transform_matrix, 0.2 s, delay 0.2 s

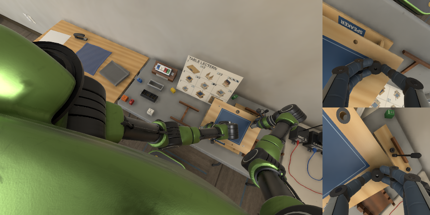R 622 -361 949, 34 -1 -94, 81 -51 30, 16, tips 0 -17 144, 12 16 145, -12 16 145. L 462 -121 891, 34 0 -94, -37 92 -14, 15, tips 0 17 144, 12 -15 145, -12 -15 145. Base. Camera 87 27 1792, 35 21 -91, 50 -87 0
right matrix: 0.483 0.807 0.340 0.622 0.860 -0.510 -0.010 -0.361 0.165 0.298 -0.940 0.949; gripper: 0.016; thumb: 0.000 -0.017 0.144; index: 0.012 0.016 0.145; middle: -0.012 0.016 0.145
left matrix: -0.864 -0.369 0.341 0.462 -0.394 0.919 -0.004 -0.121 -0.312 -0.138 -0.940 0.891; gripper: 0.015; thumb: 0.000 0.017 0.144; index: 0.012 -0.015 0.145; middle: -0.012 -0.015 0.145
base: 0.000 0.000 0.000

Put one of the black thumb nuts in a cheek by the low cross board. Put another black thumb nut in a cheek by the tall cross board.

right matrix: 0.938 0.000 0.346 0.624 0.001 -1.000 -0.004 -0.360 0.346 0.004 -0.938 0.949; gripper: 0.001; thumb: 0.000 0.004 0.134; index: 0.012 0.000 0.139; middle: -0.012 -0.001 0.139
left matrix: -0.762 0.548 0.345 0.462 0.583 0.812 -0.001 -0.121 -0.280 0.200 -0.939 0.891; gripper: 0.000; thumb: 0.000 -0.008 0.132; index: 0.012 0.006 0.135; middle: -0.012 0.007 0.134
